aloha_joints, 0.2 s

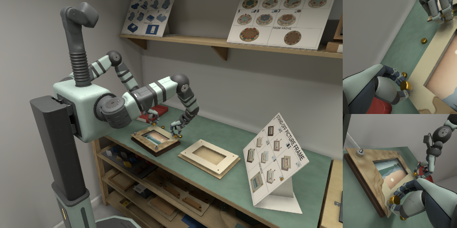R joints 111 17 10 83 -25 -36 -93, 504 -140 930, 0 0 -100, -10 100 0, 20, tips 13 22 105, 20 54 106, 5 55 105, -8 35 48. L joints 119 -1 20 106 12 22 -10, 522 76 931, -1 1 -100, -96 27 1, 19, tips 12 -24 104, 20 -55 105, 5 -54 105, -9 -36 47. Torso joints 826. Base. Camera -343 -886 1617, 66 61 -43, 68 -74 -1
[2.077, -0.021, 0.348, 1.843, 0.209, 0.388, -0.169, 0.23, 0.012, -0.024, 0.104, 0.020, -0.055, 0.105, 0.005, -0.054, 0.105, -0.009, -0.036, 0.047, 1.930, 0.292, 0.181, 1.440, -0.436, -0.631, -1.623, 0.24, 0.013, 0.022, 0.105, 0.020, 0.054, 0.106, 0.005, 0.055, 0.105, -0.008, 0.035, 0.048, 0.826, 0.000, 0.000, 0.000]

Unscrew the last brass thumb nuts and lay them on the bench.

[2.035, -0.148, 0.497, 1.771, 0.673, 0.312, 0.441, 0.05, 0.014, -0.040, 0.099, 0.019, -0.046, 0.103, 0.005, -0.048, 0.102, -0.009, -0.036, 0.047, 1.837, 0.202, 0.162, 1.199, -0.550, -0.969, -1.803, 0.05, 0.012, 0.030, 0.103, 0.020, 0.051, 0.105, 0.005, 0.051, 0.103, -0.008, 0.036, 0.047, 0.826, 0.000, 0.000, 0.000]
